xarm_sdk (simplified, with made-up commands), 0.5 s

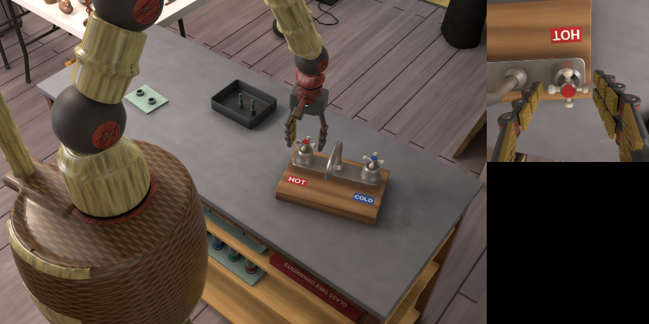R 578 -163 137, 0 0 -100, -18 98 0, 71. Base. Camera -399 -636 1178, 57 40 -72, 54 -84 -4
arm.set_servo_cartesian([578.3, -163.2, 137.0, 179.9, 0.2, -169.8])
arm.set_gripper_position(455)
base.move(0.0, 0.0, 0.0)

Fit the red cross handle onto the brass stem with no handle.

arm.set_servo_cartesian([553.3, -163.5, 223.5, 180.0, 0.3, -169.8])
base.move(-0.1, 0.0, 0.0)
